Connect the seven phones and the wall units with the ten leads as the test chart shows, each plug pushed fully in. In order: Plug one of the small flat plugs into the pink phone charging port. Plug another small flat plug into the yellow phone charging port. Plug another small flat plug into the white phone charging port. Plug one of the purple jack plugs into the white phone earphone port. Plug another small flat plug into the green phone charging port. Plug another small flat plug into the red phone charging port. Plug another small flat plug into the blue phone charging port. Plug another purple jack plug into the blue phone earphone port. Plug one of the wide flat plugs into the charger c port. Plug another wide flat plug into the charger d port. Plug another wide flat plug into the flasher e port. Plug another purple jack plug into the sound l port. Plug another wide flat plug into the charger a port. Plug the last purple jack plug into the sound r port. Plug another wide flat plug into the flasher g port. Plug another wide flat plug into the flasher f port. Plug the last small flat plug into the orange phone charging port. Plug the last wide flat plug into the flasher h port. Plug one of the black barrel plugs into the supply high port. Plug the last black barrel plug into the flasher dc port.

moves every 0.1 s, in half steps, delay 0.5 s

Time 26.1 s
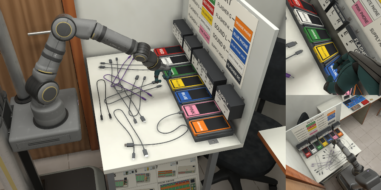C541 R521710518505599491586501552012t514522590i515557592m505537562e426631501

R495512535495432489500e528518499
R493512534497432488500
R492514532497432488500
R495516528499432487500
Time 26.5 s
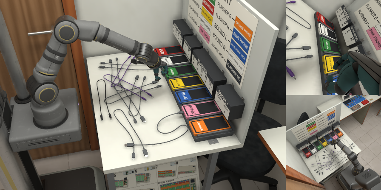C541 R520710525515598489558500581012t514522590i515557592m505537562e429631497

R495518528501434487500
R496520526503434488500
R496524526503436488500
R496540530504442489500
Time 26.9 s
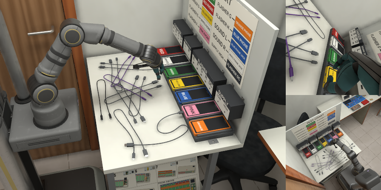C541 R519712532525597495521500598012t514522590i515557592m505537562e434634496

R495558539503454492500
R495570535503472497500
R498570525
R498550512
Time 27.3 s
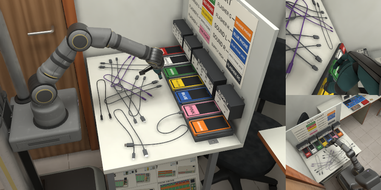C541 R518716538533594508476500597012t514522590i515557592m505537562e442640495

hold
hold
hold
hold
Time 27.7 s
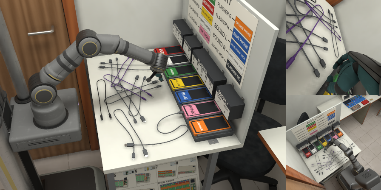C541 R518726544533593516456500590012t514522590i515557592m505537562e447646496

R506510498499502498500i500499499
R509524496499504498500t501505499i501495498m500500499
R509534496t500502500i500498500m500499500
R507536497t500504499i500497499e512522508
R504534498t501509497i501492497m500500498
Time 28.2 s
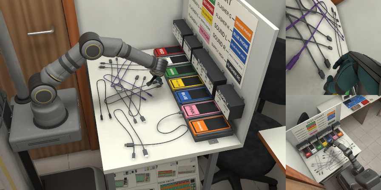C541 R518730545533593517456500590012t514522590i515557592m505537562e450649497

R502528499t500499500i500499500m500501500
R500518500t501504499i501495499m500500499
Rt500496502i499505503m500500502
Ri499507504m500500501
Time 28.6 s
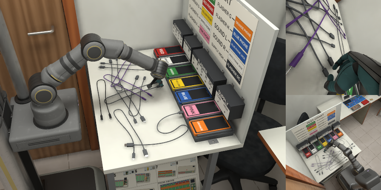C541 R519734544534593516457500590008t515525590i515554591m505536562e451651497

Ri498508505
Ri498508506
Ri498508506
R498508501i498509506
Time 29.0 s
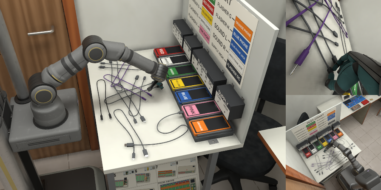C541 R519738545535592516458500591001t515529589i516548588m505536561e452653498

R497502503i498510507
R496500506i498510507
R497504508i498510506
R498506505i500500499
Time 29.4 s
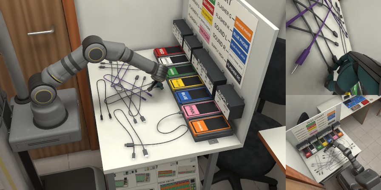C541 R519738544534592516458500591005t515526590i515551588m505536562e452653498

R499508503i501497498
R498510501i501496498
Ri501496499
R499510498498500501500i501496499
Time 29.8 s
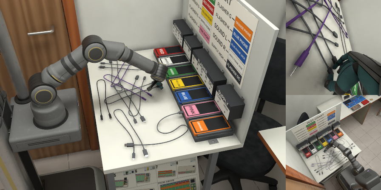C541 R519738545534593516458500591010t515525590i513560595m505536562e452653498

Ri501496499
hold
Rt499498500i500499500
Rt500502499i501496499m500500499
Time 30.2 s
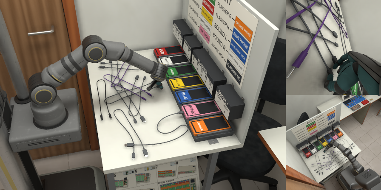C541 R519738546534592517458500591009t515525590i514557593m505536562e452653498

Rt500507497i501492497m500500497
Rt501513494i502487494
Rt501512495m500500497
R502500495t501507497i501494497m500500497
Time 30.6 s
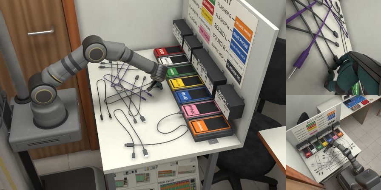C541 R519739546534593516458500591007t515525590i515554591m505536562e452654498

R503500492t500502499i500498499
R505502491t500501500i500499500m500500497
R503502492t500499500
Ri500500501m500501498
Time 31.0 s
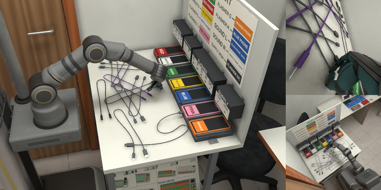C541 R519739545534593516458500591002t515528589i515549590m505537559e452654498

Rt500499501m500500501
Rm500500502
Rm500500503
Rm500500503
